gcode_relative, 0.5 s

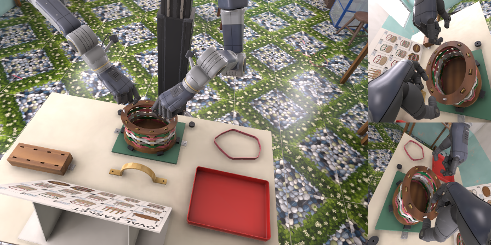R 402 -85 175, 0 0 -100, 32 95 0, 24, tips 17 20 106, 16 74 108, 6 44 74, -10 40 66, -21 39 60. L 432 79 177, 1 -1 -100, -48 88 -2, 23, tips 16 -20 107, 17 -74 108, 6 -44 74, -10 -40 66, -22 -39 59. Base. Camera 977 170 813, -63 -5 -77, -16 98 7

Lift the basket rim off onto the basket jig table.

T1 G91 G1 X0.0 Y0.0 Z0.0 A0.0 B0.0 C0.0 S24.1
T2 G91 G1 X-25.9 Y12.4 Z-1.2 A0.3 B0.2 C-9.9 S23.2
